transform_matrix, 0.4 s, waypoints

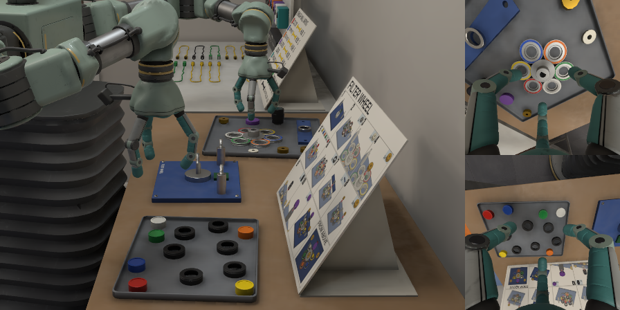R 415 -296 163, 0 1 -100, 39 92 1, 82, tips 0 -55 147, 40 23 147, -40 23 147. L 488 343 87, 0 0 -100, 0 -100 0, 82, tips 0 55 147, 40 -23 147, -40 -23 147. Base. Camera 753 -1381 573, -17 93 -33, 98 19 1
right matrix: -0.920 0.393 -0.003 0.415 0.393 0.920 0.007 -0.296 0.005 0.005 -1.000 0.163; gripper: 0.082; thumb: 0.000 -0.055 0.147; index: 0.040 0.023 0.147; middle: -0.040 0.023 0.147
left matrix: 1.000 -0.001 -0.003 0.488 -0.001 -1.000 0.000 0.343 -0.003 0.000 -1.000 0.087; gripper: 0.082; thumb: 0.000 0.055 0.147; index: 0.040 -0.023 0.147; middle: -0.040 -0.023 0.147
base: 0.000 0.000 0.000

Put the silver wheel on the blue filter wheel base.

right matrix: -0.867 0.499 0.002 0.413 0.499 0.867 0.002 -0.329 -0.001 0.002 -1.000 0.131; gripper: 0.049; thumb: 0.000 -0.038 0.147; index: 0.023 0.014 0.147; middle: -0.023 0.014 0.147
left matrix: 1.000 0.000 -0.001 0.487 0.000 -1.000 0.000 0.345 -0.001 0.000 -1.000 0.068; gripper: 0.048; thumb: 0.000 0.037 0.147; index: 0.023 -0.014 0.147; middle: -0.023 -0.014 0.147
